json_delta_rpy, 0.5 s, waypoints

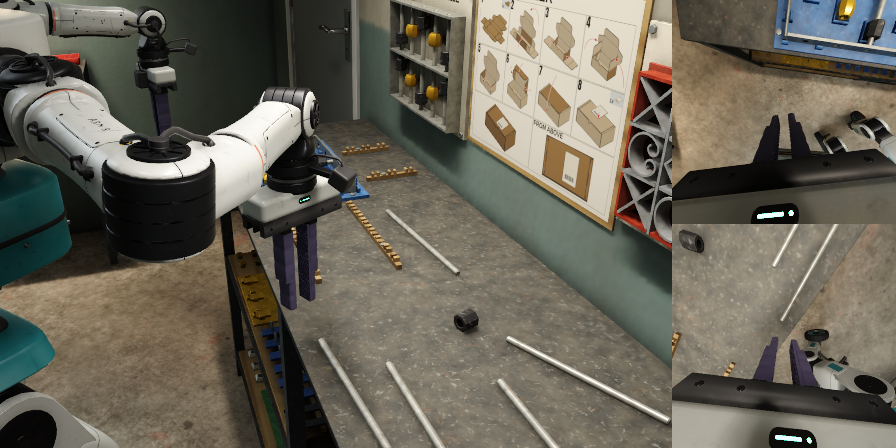R 232 -445 71, 0 1 -100, -97 26 0, 22. L 625 217 81, 0 0 -100, -42 -91 0, 17. Base. Camera -388 -918 552, 75 49 -43, 54 -84 -2

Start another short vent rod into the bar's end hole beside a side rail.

{"right": {"position": {"x": -55.9, "y": -108.5, "z": -12.3}, "rotation": {"roll": -0.2, "pitch": 0.2, "yaw": -21.5}}, "left": {"position": {"x": -0.1, "y": 0.1, "z": 0.1}, "rotation": {"roll": 0.1, "pitch": 0.0, "yaw": 0.0}}, "base": {"forward": 0.1, "left": 0.0, "turn_left": 0.0}}
